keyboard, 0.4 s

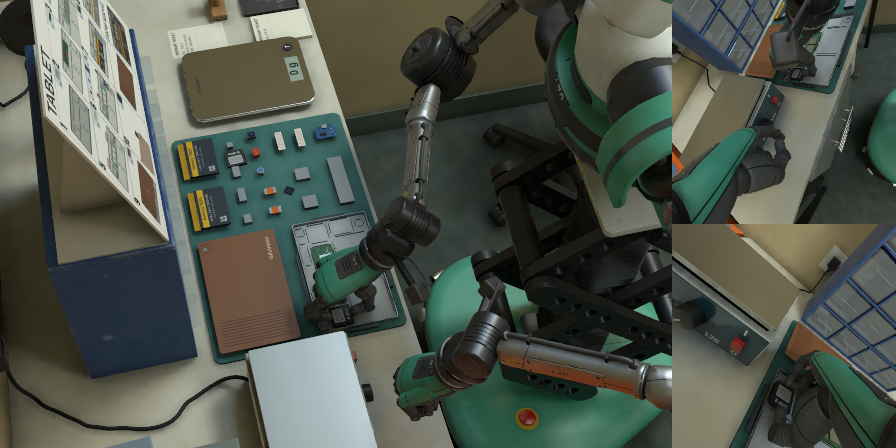R 23 1363 790, 0 100 -1, -97 0 -24, 17, tips 17 25 107, 17 68 108, 6 44 64, -10 42 57, -22 41 52. L 159 1298 614, 31 94 -11, 89 -33 -32, 0, tips 32 -78 94, 29 -110 121, 5 -41 64, -10 -38 59, -22 -37 55. Base. Camera 1370, 1 82 58, 100 -1 0

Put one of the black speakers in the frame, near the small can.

R> r4 z3 thumb 1 -5 2 index -1 6 2 L> s1
